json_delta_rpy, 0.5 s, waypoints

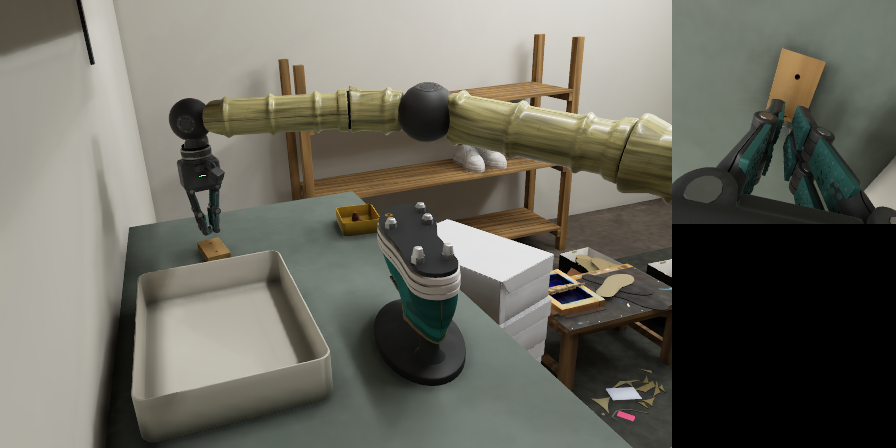R 991 -487 69, -1 0 -100, 86 51 -1, 12. Base. Camera 581 648 517, 10 -92 -37, -99 -8 -7

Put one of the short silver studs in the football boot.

{"arm": {"position": {"x": -139.6, "y": 96.8, "z": 81.3}, "rotation": {"roll": 0.0, "pitch": 0.1, "yaw": 14.8}, "grip": 0.09}}
